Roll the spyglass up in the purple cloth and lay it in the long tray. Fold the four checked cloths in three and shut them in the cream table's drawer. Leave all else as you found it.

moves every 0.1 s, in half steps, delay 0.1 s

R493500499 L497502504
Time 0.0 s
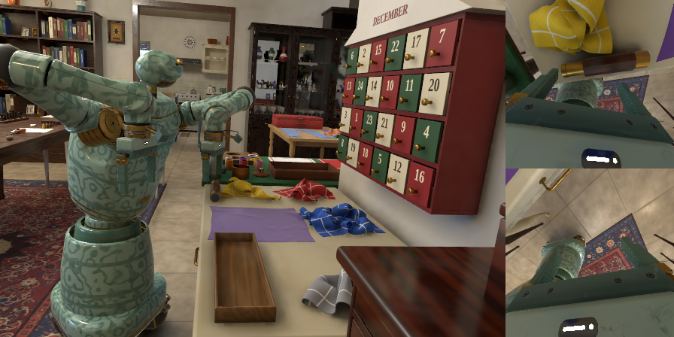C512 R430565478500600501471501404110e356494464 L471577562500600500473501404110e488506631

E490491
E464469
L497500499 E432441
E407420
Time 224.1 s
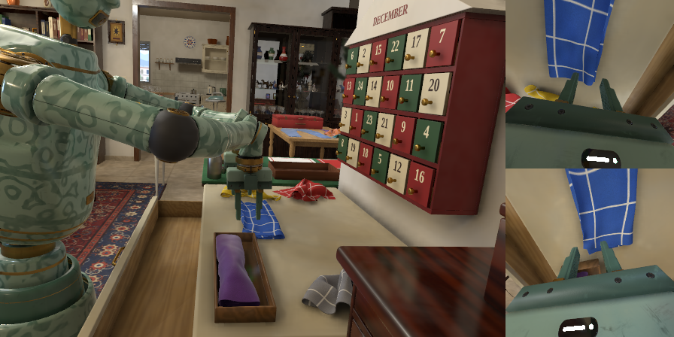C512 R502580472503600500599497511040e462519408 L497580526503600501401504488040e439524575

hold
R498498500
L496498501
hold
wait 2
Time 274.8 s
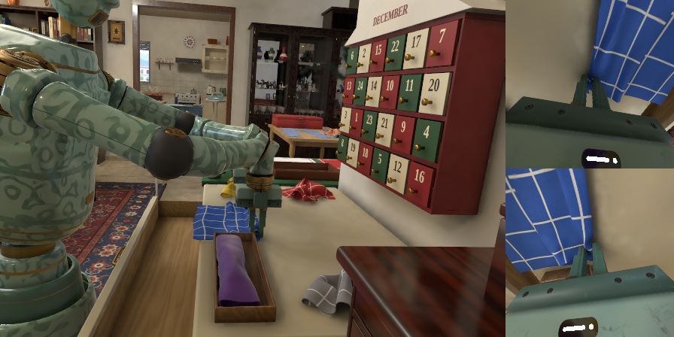C512 R508590468500600500599500511012e460528411 L503591524501600500401501489003e440531566

hold
R496504498
hold
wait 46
R496496498 L496494501
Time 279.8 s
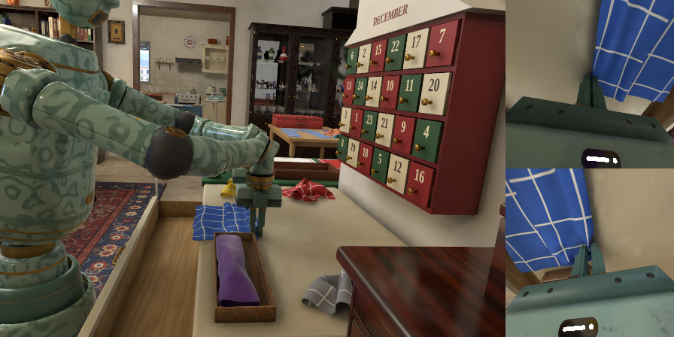C512 R508590468500600500599500511008e460528411 L503591524501600500401501489003e440531566

R496484498 L494482501
R496466498 L492462501
R496448498500502498500 L490446501
R490438499501502496500 L486438498500500498500
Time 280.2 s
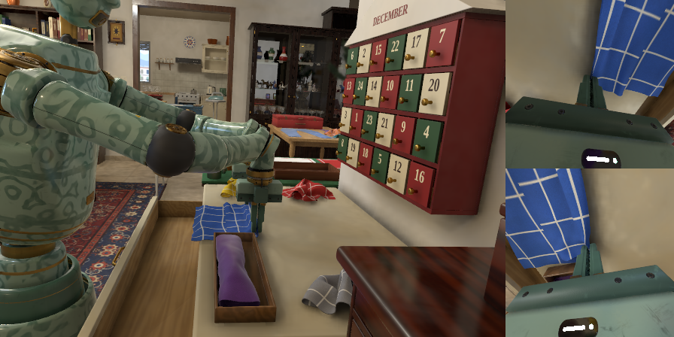C512 R508583468500600500599500511003e461524410 L502584524501600500401501489003e441528568

R484438498501500496500 L480438497501500496500
R478438495501500494500 L476438499501500494500
R472438494501500494500 L472438498
R469438494501500496500 L468440498502500496500
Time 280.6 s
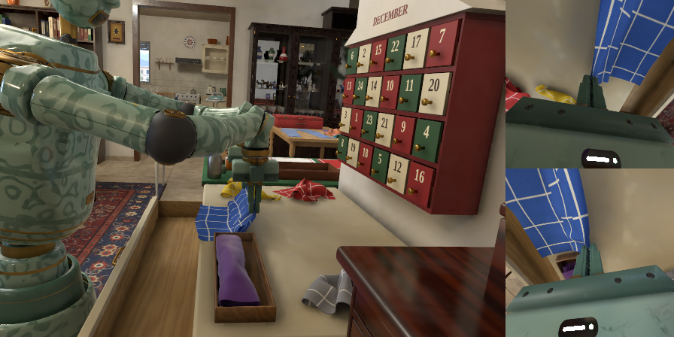C512 R505572467504600500599496511003e461519406 L499573524504600500401504489003e440523572

R468442496501500496500 L468442498502500496500
R466442496 L466442498501500496500
R464442495500500498500 L464442497
R462442495500500498500 L460442495500500498500
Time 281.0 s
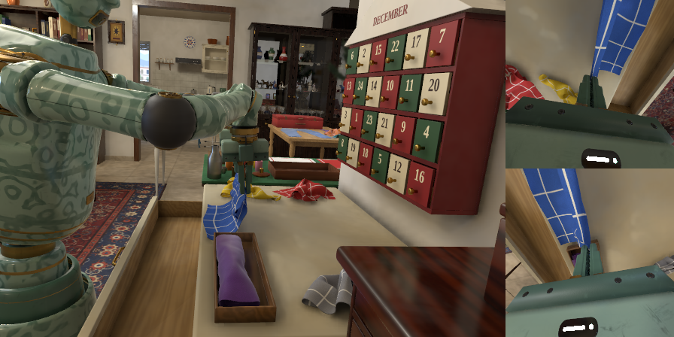C512 R498558466507600501599493511004e461510400 L492559524507600501401507489003e439514579

R460444495500500498500 L460444495e502478500
R458446495500500498500 L456448496500500498500
R456450494498500498500 L454452496500500498500
R454456494498500498500 L454456494502500498500
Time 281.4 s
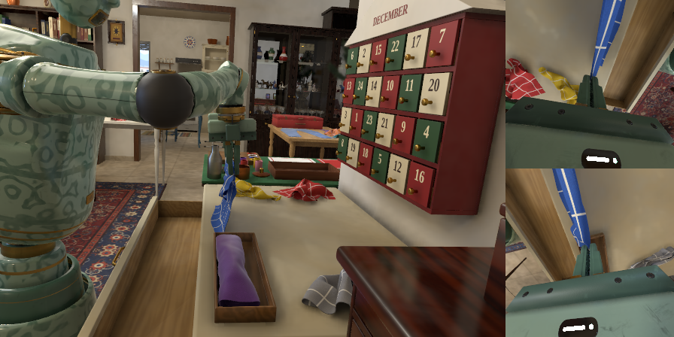C512 R490547465509600501599491511004e461501396 L483548523510600501401510489003e438506583

R454460494500500498500 L454460494502500498500
R462472495 L462470495
R474482499500500500500 L472482496
R486492500 L486494498
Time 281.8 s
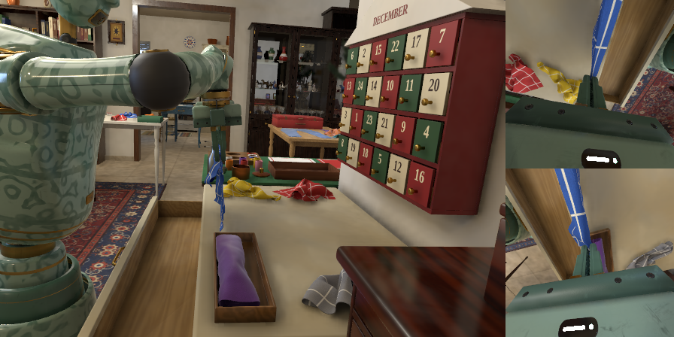C512 R482541465511599501599489511004e459495394 L476541522511599501401511489003e436500585

L494498499500500500500
hold
hold
hold
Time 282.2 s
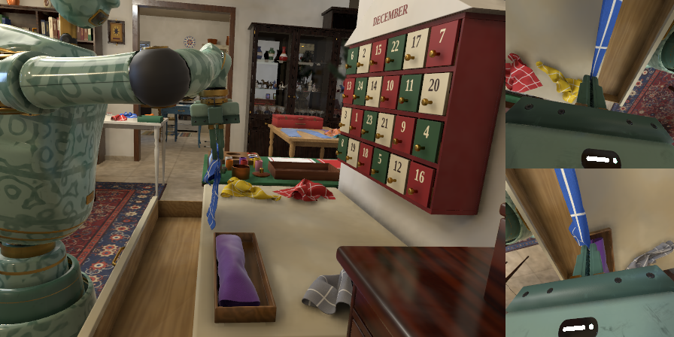C512 R482540465510599501599490511004e459495394 L476541522511599501401511489003e436500585

hold
hold
hold
hold
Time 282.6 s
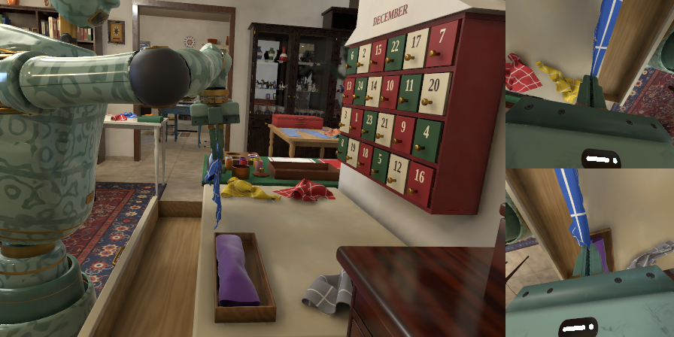C512 R482540465510599501599490511004e459495394 L476541522511599501401511489003e436500585

hold
hold
hold
hold
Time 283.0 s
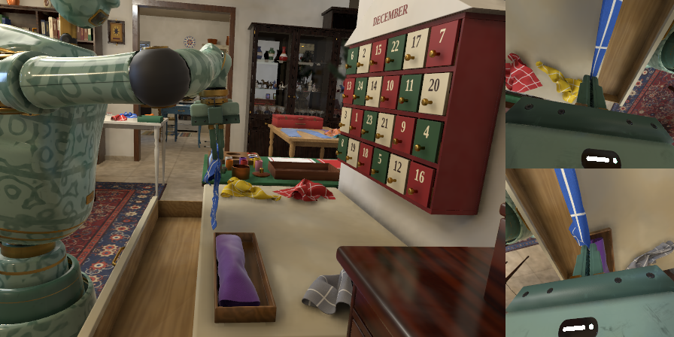C512 R482540465510599501599490511004e459495394 L476541522511599501401511489003e436500585

hold
hold
hold
hold
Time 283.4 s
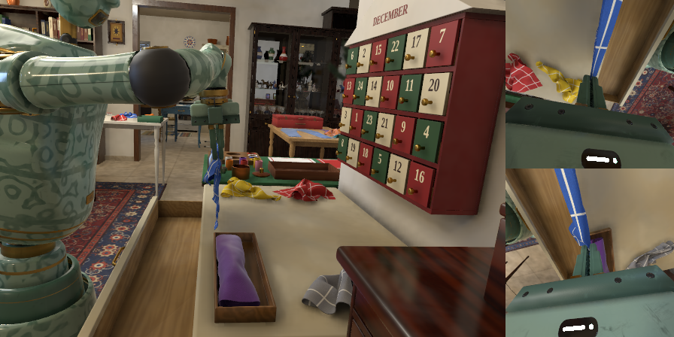C512 R482540465510599501599490511004e459495394 L476541522511599501401511489003e436500585

hold
hold
hold
hold
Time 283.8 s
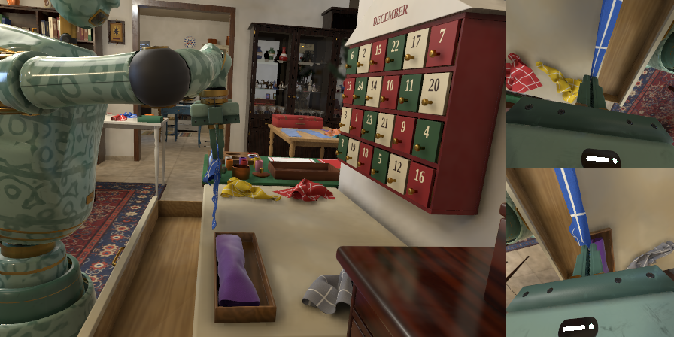C512 R482540465510599501599490511004e459495394 L476541522511599501401511489003e436500585

hold
hold
hold
hold
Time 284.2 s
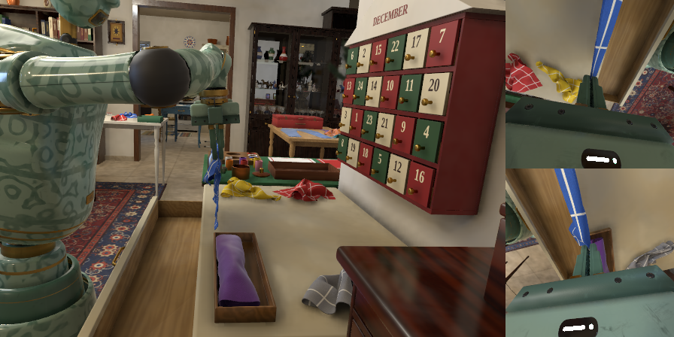C512 R482540465510599501599490511004e459495394 L476541522511599501401511489003e436500585

hold
hold
hold
hold
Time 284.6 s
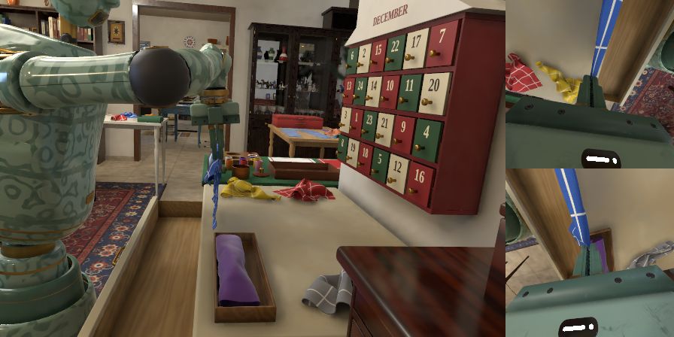C512 R482540465510599501599490511004e459495394 L476541522511599501401511489003e436500585

hold
hold
hold
hold
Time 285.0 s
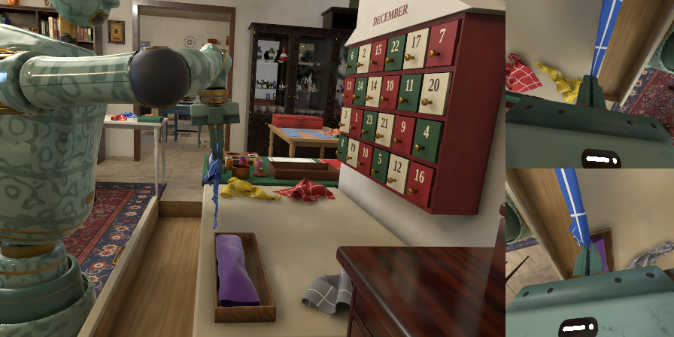C512 R482540465510599501599490511004e459495394 L476541522511599501401511489003e436500585

hold
hold
R484500496 L484500496
R469500494500500502500 L469500494500500502500
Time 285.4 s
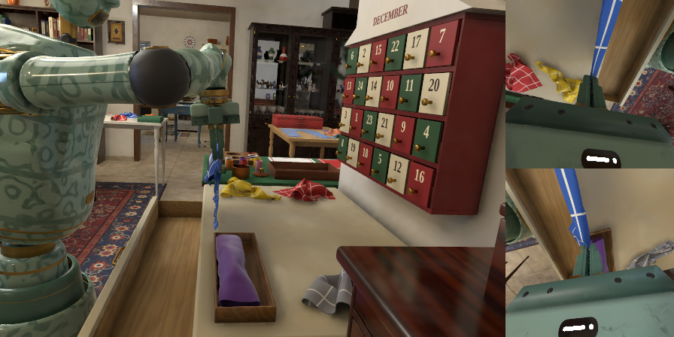C512 R481540465510599501599490511004e459495393 L475541522511599501401511489003e436499585

R449500487499500506500 L445500487499500506500
R432502481499500508500 L430504481499500508500
R427504475499500510500 L425506474499500510500
R432508467499500510500 L430510467498500512500e514512484
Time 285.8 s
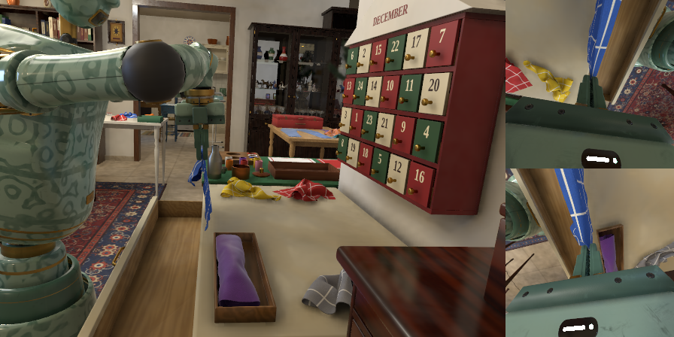C512 R469541461505600500599495511004e457492389 L463542518506600500401506489003e435497586

R439516456498500512500 L437516454498500512500e524520469
R447524443498500512500 L445524443498500512500e532526454
R452530431498500514500 L452532431500500512500
R455536426496500514500 L455538426498500514500
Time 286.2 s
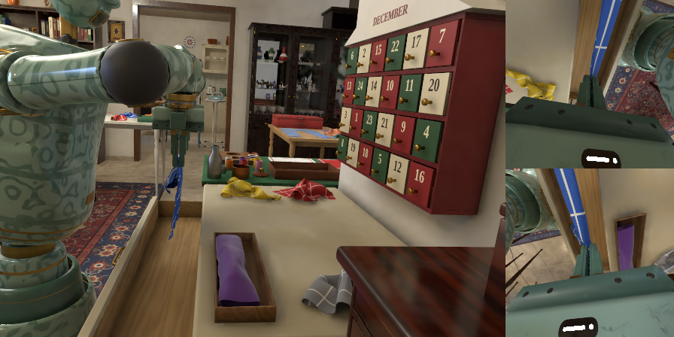C512 R458545450497600500599503511004e452495378 L451546507498600500401498489003e440499578

R457540428496500512500 L457540428498500512500
R460540434499500510500 L458540434499500510500
R459542438 L456542436499500506500
R457544442498500504500 L455544440
